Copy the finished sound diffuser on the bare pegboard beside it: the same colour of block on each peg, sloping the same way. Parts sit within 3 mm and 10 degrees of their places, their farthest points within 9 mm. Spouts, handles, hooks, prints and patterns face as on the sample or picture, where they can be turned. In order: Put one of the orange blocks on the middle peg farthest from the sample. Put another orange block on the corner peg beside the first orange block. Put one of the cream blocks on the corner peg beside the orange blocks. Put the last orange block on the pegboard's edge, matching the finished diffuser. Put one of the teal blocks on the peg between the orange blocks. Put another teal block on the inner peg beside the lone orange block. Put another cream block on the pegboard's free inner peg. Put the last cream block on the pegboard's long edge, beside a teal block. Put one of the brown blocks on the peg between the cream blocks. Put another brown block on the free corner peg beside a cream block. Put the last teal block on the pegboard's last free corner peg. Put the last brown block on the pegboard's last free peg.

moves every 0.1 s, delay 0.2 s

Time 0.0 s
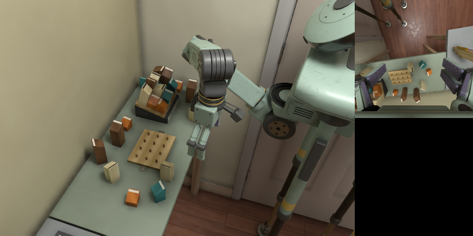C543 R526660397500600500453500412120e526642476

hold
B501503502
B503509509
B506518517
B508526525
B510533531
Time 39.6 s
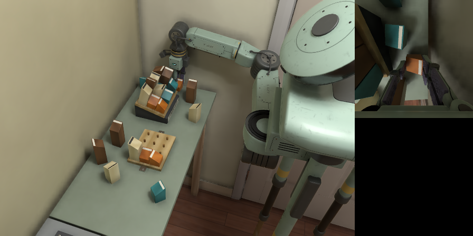C543 R510717540500600500541500591036e591670501

R500451499
R500451499
R500452499
R500453497500497500500
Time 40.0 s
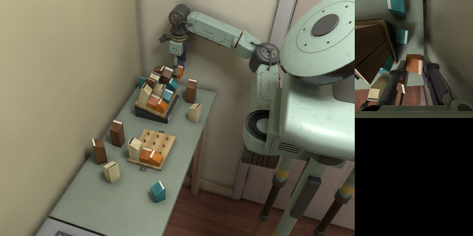C543 R510697539500600500541500591036e587660499

R499457494500493500500
R498467487500486500500e492490497
R497480480500479499500e497499500
R496492473500472499500
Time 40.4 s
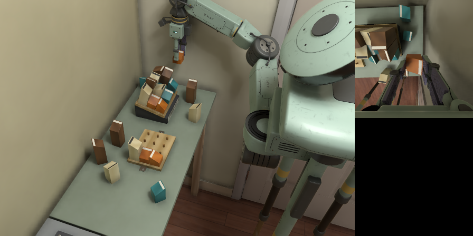C543 R510679537499600500531500595036e583653496

R495498467500466500500
R495501464500463500500e508501499
R495501462499461500500e507498498
R494501461499460499500e505497498
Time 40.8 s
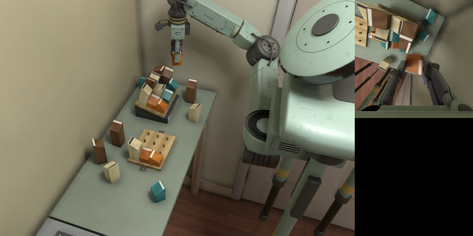C543 R508677523500600501484499599036e585654496

R494502462499460500500e504497498
R494505461499459500500
R494508461499460500500e502502500
R494513460500459500500e501500500
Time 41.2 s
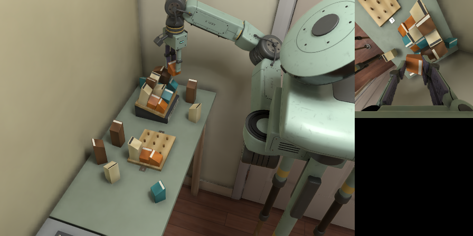C543 R505678507500600501431499573036e587653496

R494517461500460500500e498508504
R494522461499459500500e496512506
R494527461499459499500e496508504
R494530460499459499500e493510505
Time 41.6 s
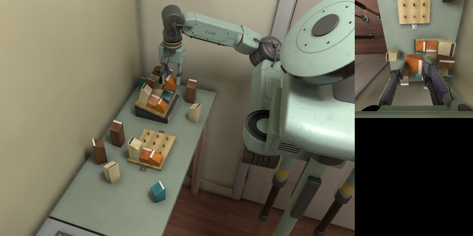C543 R502686488500600501401500514036e587655497

R494530460499460500500e490517508
R494530462499460500500e490509505
R494530461500459500500e487509505
R494528461500460500500e480514506
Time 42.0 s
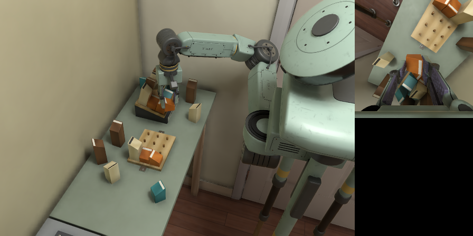C543 R500698473500600500407501462036e583660499

R494526462499461500500
R495521466499464500500e477516505
R496516470499469500500e484499500
R497512477500476500500e488493498
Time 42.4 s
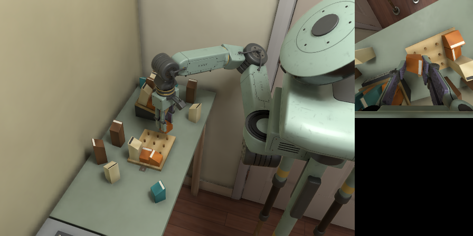C543 R497709456500600500447500415036e574666502

R498508484500483500500e490498499
R498504491499490501500
R499501496499496500500
R500500499500499500500
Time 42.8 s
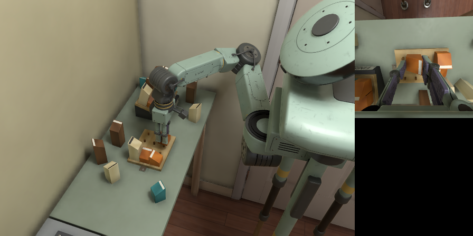C543 R496713450500600500467500406036e570665501

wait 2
R500500500
R500501500
R500505500500500501500
R500509500500500503500
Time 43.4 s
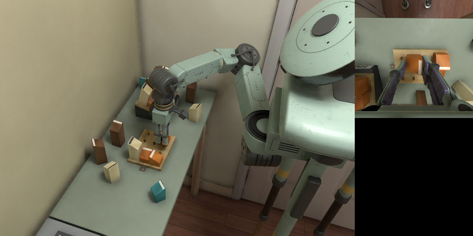C543 R496713450500600500467500405036e569665501

R500512500
R500514500
R500515500
R500516500
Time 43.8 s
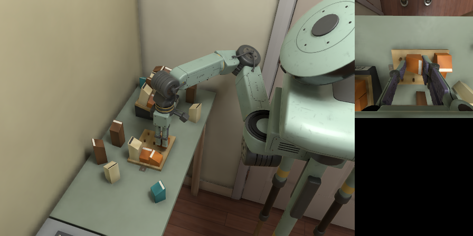C543 R496716450497600500467499405036e571668502

R500516500
R500513500
R500509500
R500504500
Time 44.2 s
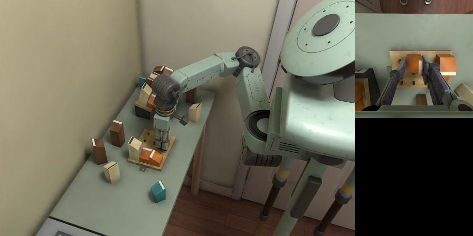C543 R496719450497600500467499406036e570669502

R500500500
R500497500
hold
hold
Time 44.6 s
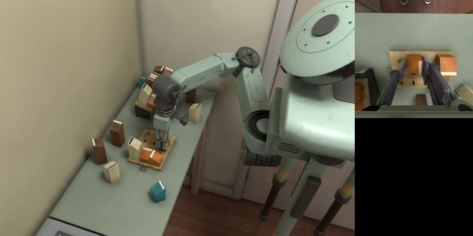C543 R496719450497600500467499405036e571669502

R500498500501500500510
R500499500
R500500500
hold
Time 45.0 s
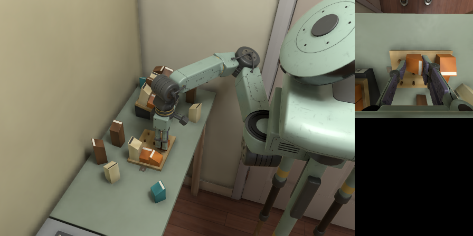C543 R496719450497600501467500405041e570668502

hold
hold
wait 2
R500495500500500500497
R500488501
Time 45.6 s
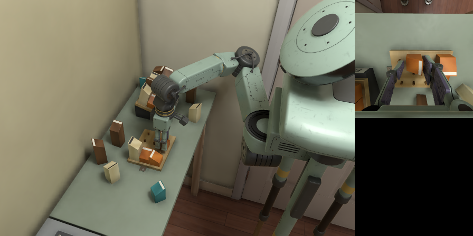C543 R496719450497600501467500405046e570668502

R500475502500501500500
R500463505500503500500
R499455513500508500500
R499453522500513499500e510475492
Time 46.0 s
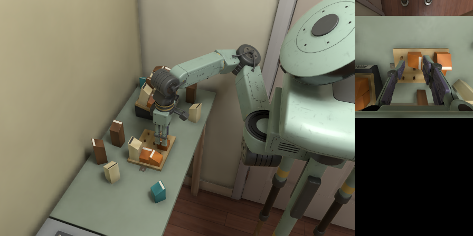C543 R496709451497600501466500406043e571664501

R499451535500520499500e516474491
R498451546500527500500e516475490
R497456556500532500500e515478490
R497465560500534499500e508486493
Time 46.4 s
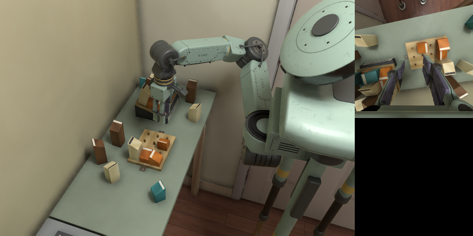C543 R496688465498600501441500419043e576654497

R498479562500536499500e503497498
R498492562500537500500e501502501
R497499563500537500500e501500500
R497501564500537500500e496499500
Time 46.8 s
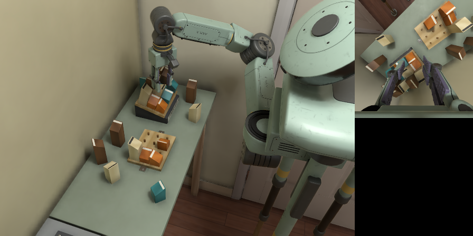C543 R495678489499600501409500458043e578651496

R497501563501536500500e491502501
R498502561501535500500
R498502561501535500500
R497503556501532500500
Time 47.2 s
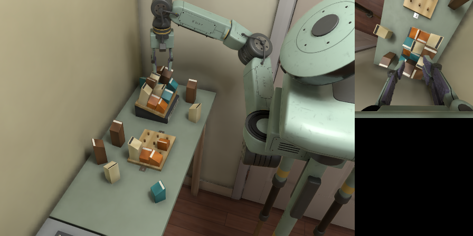C543 R494678519500600500401500515043e575651496

R497510547501528500500
R498519536501521500500
R499533524501513500500
R499544514501508500500
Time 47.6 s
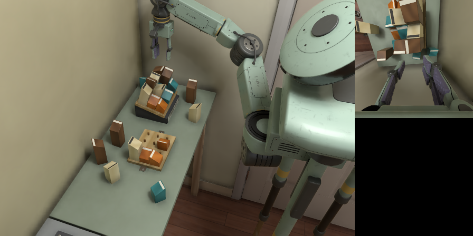C543 R493683537500600500413500549043e568653497

R499548506
R500543501
R500531500
R500518500
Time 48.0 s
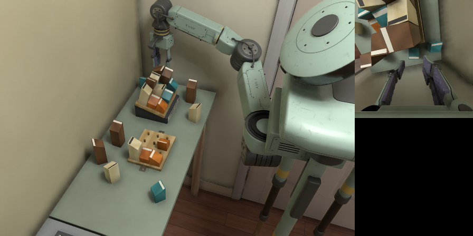C543 R493702539500600500415500553043e571661500

R500507500
hold
hold
R500503500
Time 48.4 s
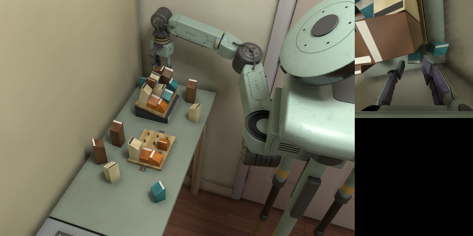C543 R493705539500600500415500553043e573664501

R500508500
R500516500
R500521500
R500518500
R500511500
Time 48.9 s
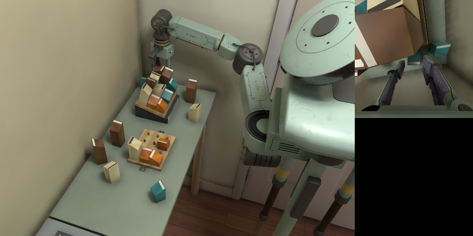C543 R493709539500600500415500553043e574666502

hold
R500501500
hold
R500500500499500500460
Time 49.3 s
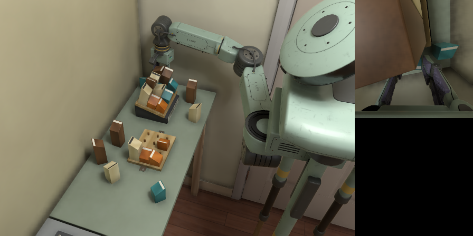C543 R493714539500600500415500553043e574668502

R500500500499500500460
R500501500500500500460
R500500500500500500461
hold
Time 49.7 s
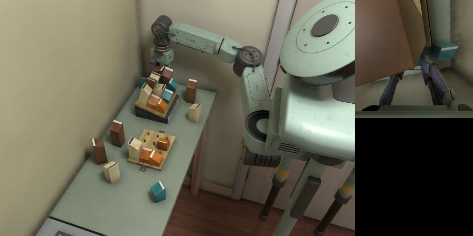C543 R493714539500600500415500553037e574668502

hold
hold
hold
hold
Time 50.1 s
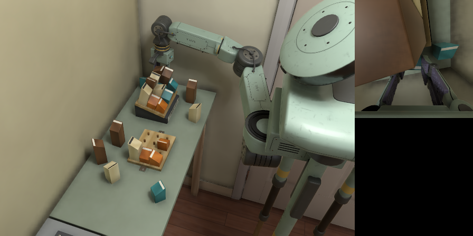C543 R493714539500600500415500553036e574668502

hold
R501496500
R502489499
R506474498
R511461496
R518454493500499500500
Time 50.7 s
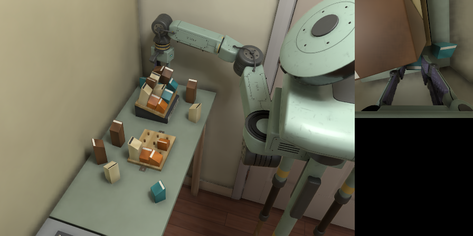C543 R495706538500600500415500553036e574666501

R525452490
R532450486500498500500
R536453481500498499500e527482490
R539460475500497499500e531489491
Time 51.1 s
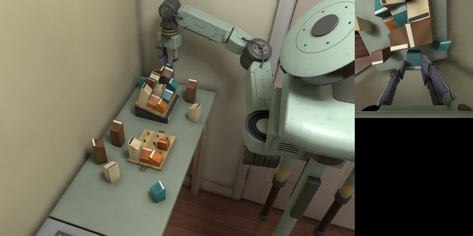C543 R504688534499600500414499552036e582656498

R538472472499497499500e532497493
R534486468499497500500e535500492
R530498464499497500500e538498488
R523506460499497499500e533499488
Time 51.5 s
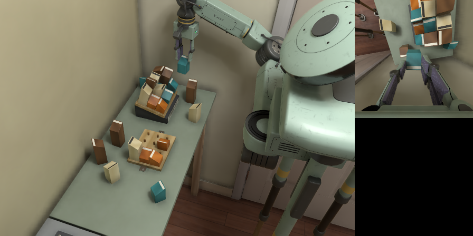C543 R521676521499600501412499547036e596653494

R517510458499497499500e526502491
R509513455499496499500e520505494
R503515452498496500500e514505496
R495516450498497500500e506502498
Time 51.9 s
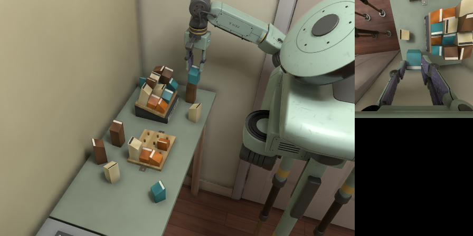C543 R527680503500600501410500543036e609653489

R488517447499497500500e498498500
R480518445499497500500e487496504
R474519441499497500500e474498510
R468518440499497500500e461501516
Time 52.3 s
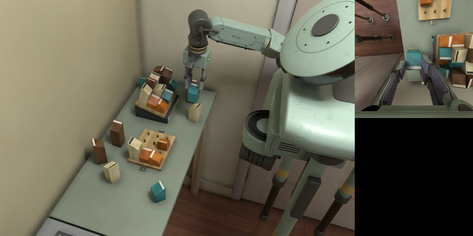C543 R523686483500600501408500539036e608652489

R464516442499497501500e449503518
R462515444499497501500e441503515
R462514449499497500500e437505512
R467511458e445500505
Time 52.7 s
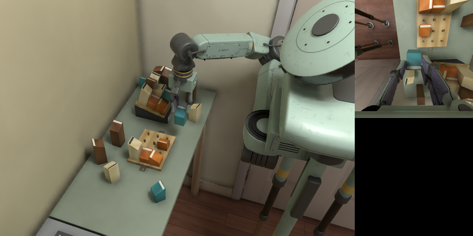C543 R508693459500600501407500535036e588652495

R471508465499498501500
R478505475
R485504484
R492503491
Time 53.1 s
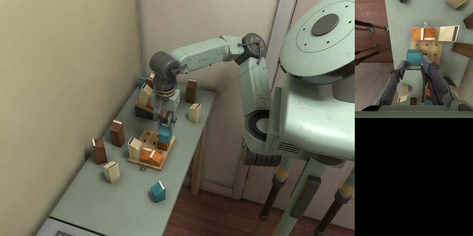C543 R496696445501600501406500533036e568651496

R496501496
R499500498
hold
R500500500
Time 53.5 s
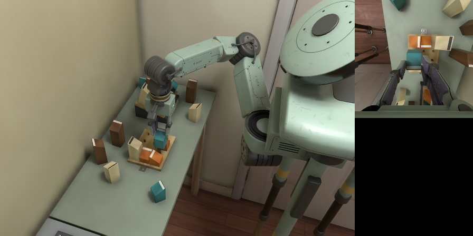C543 R494697442500600500406500533036e565650495

hold
R500501500
R499507500
R499514500499499499500
R499519500
R499520501
